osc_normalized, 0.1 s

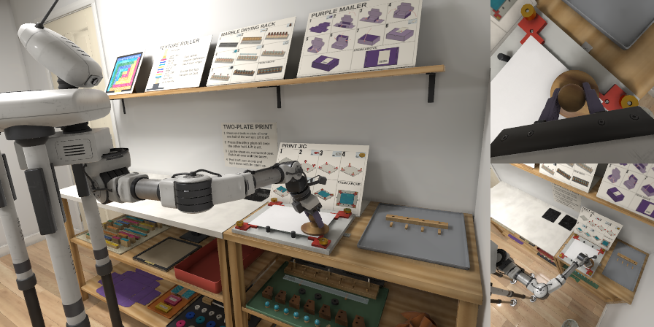R 901 -66 859, 43 8 -90, 18 -98 -1, 41. Base. Camera 480 -1003 1326, 19 96 -23, 98 -21 -7

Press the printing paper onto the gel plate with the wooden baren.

[0.000, 0.000, 0.000, 0.000, 0.000, 0.000, 0.44, 0.000, 0.000, 0.000]
